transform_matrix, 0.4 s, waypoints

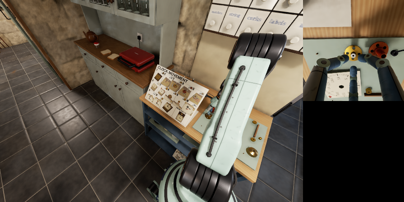R 121 -479 861, 0 1 -100, -41 -91 -1, 25, tips 0 -21 147, 18 10 147, -18 10 146. Base. Camera 32 160 1529, 51 -42 -75, -64 -77 0
matrix: 0.911 -0.412 0.000 0.121 -0.412 -0.911 0.009 -0.479 -0.004 -0.009 -1.000 0.861; gripper: 0.025; thumb: 0.000 -0.021 0.147; index: 0.018 0.010 0.147; middle: -0.018 0.010 0.146
base: 0.000 0.000 0.000

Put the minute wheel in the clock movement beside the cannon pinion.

matrix: 0.909 -0.418 0.000 0.121 -0.418 -0.909 0.008 -0.479 -0.003 -0.007 -1.000 0.831; gripper: 0.026; index: 0.019 0.010 0.147; middle: -0.018 0.010 0.147
